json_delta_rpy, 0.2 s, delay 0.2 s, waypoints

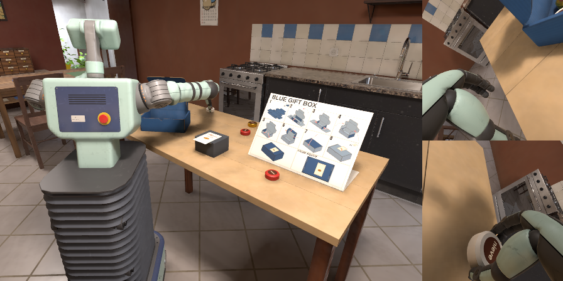R 700 -463 36, 4 -17 -98, 100 1 4, 50, tips 13 8 105, 18 70 105, 3 70 105. L 528 104 123, 9 6 -99, -79 61 -4, 75, tips 13 4 104, 18 -83 105, 3 -83 105. Base. Camera -957 -437 545, 91 -2 -41, -2 -100 1

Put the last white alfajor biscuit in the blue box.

{"right": {"position": {"x": -59.6, "y": 21.1, "z": 40.0}, "rotation": {"roll": 0.8, "pitch": 0.2, "yaw": 8.1}, "grip": 0.43, "thumb": {"thumb_x": 0.8, "thumb_y": 16.9, "thumb_z": -1.9}, "index": {"index_x": -0.4, "index_y": -11.7, "index_z": -1.1}, "middle": {"middle_x": 0.2, "middle_y": -6.5, "middle_z": -1.0}}, "left": {"position": {"x": 0.0, "y": -0.3, "z": 0.0}, "rotation": {"roll": -0.1, "pitch": -0.1, "yaw": 0.0}, "grip": 0.95, "thumb": {"thumb_x": -0.1, "thumb_y": 0.9, "thumb_z": 0.0}, "index": {"index_x": 0.0, "index_y": -0.2, "index_z": 0.0}, "middle": {"middle_x": 0.0, "middle_y": -0.2, "middle_z": 0.0}}}
